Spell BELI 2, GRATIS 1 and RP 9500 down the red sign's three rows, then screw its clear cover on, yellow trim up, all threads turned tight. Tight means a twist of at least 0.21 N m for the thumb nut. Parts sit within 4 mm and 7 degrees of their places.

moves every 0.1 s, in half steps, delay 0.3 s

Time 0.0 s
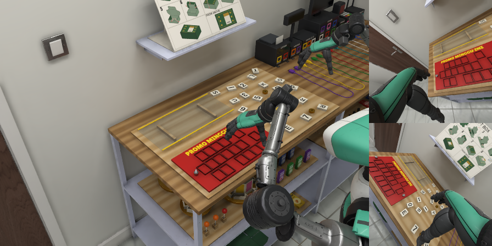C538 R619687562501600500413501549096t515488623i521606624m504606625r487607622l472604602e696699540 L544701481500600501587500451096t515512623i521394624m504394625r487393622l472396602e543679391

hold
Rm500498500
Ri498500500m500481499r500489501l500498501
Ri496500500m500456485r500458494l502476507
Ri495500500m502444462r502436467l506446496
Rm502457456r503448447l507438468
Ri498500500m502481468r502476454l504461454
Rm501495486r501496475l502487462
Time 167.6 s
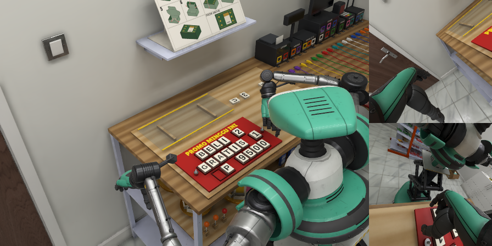C538 R588747549509600498492499400034t515513624i515580625m506543574r491540565l478539559e660703549 L452729446500600500564500423096t515512623i521394624m504394625r487393622l472396602e500704353

R581500566497574493500
R579498565495572494500
R579498565495572494500
R581500566496574495500e543512456
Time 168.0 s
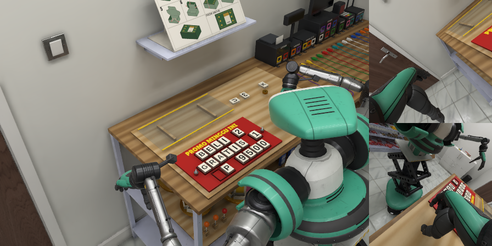C538 R603747561512599492446499416034t515513624i515580625m506543574r491540566l478539559e673705541 L452729447500600500564500423096t515512623i521394624m504394625r487393622l472396602e500704353

R583500565494574496500e538512458
R583500565492572497500e533510462
R581498566493572499500e527506468
R582500563493572499500e525508468
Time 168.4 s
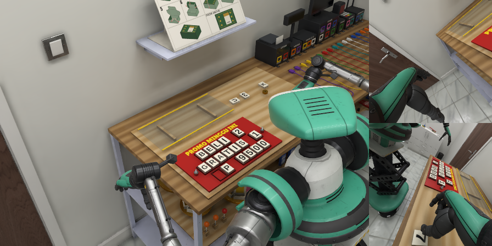C538 R622747576507598480407499463034t515513624i515580625m506543574r491540566l478539559e686707529 L452729446500600500564500423096t515512623i521394624m504394625r487393622l472396602e500705354

R582502561493572499500e521508470
R575506556496566500500
R565512549496556500500
R549522539496544500500
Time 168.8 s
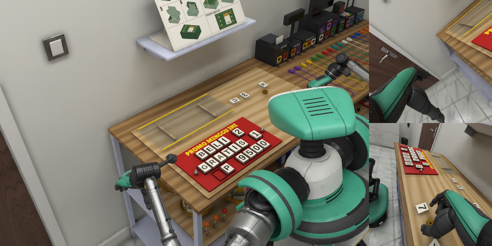C538 R640747590495596474401499516034t515513624i515580625m506543574r491540566l478539559e691709522 L452729446500600500564500423096t515512623i521394624m504394625r487393622l472396602e500705354

R536528530498532501500
R521526517500520500500
R510518507
R501510502
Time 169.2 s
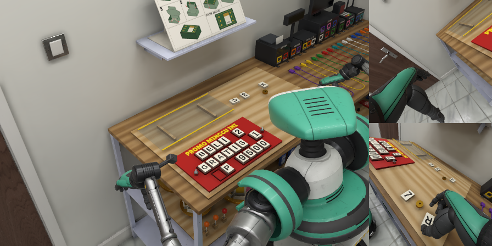C538 R650750598486596474412500547034t515513624i515580625m506543574r491540566l478539559e693709520 L452729446500600500564500423096t515512623i521394624m504394625r487393622l472396602e500704354

hold
hold
hold
hold
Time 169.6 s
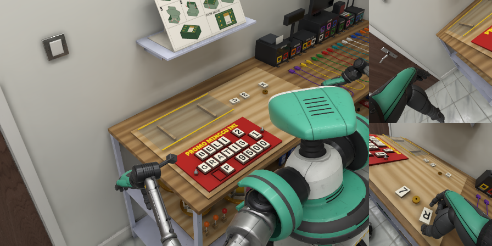C538 R652754599484596475415500552034t515513624i515580625m506543574r491540566l478539559e693709519 L452729446500600500564500423096t515512623i521394624m504394625r487393622l472396602e500704354

R497506499
R495512498500498500500
R495516498
R497518499t500503500i500497500
R500516500t500505500i500495500
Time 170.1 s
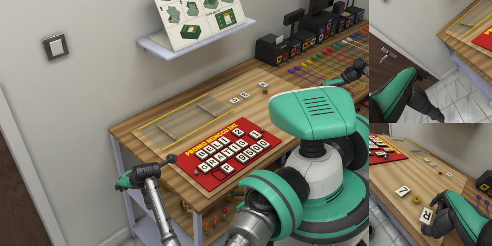C538 R651755599485596475414500552034t515513624i515580625m506543574r491540566l478539559e693709519 L452729446500600500564500423096t515512623i521394624m504394625r487393622l472396602e500704354

R500510500
Rt500504500i500495500
Rt500504500i500496500
Ri500496500
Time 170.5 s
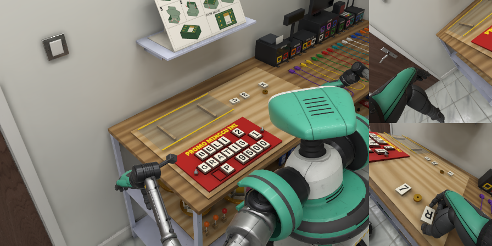C538 R651759599485596475414500551028t515517624i515577625m506543574r491540566l478539559e693709519 L452729446500600500564500423096t515512623i521394624m504394625r487393622l472396602e500704354

Rt500502500i500498500
R500498500t500508499i501493499m500500498r500500498l501500498
R500490500t500513498i501487498m500500497r500500497
R499480498500498500500t500514497i501487497m500500497l501500497
R492466493500494500500t501515497i501485497m500500497r499500497
R482456484500488500500m500500497r499500497l500500498
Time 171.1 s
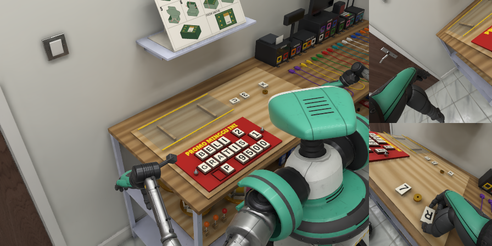C538 R651758599485596475414500551025t515519624i515574625m506543573r491540565l479539558e693709519 L452729446500600500564500423096t515512623i521394624m504394625r487393622l472396602e500704354

R461456469500476500500m500500497l500500498
R438462452500464500500m500500497r500500497l500500498
R416476438500450500500
R404492428500442500500m500500497r500501497l500501498e487500524
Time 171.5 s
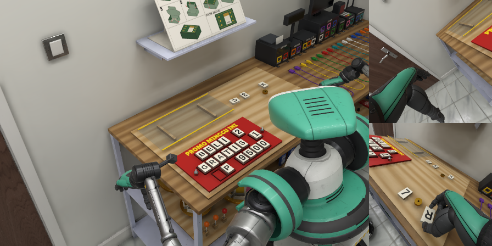C538 R648751597486596474411500545024t515519624i515573625m507544569r490540561l479539556e693709519 L452729446500600500564500423096t515512623i521394624m504394625r487393622l472396602e500704354

R399498421500438500500e482502528
R398498419498438501500
R398498419498438501500m500501498r500501498l500501498
R397500420500438500500
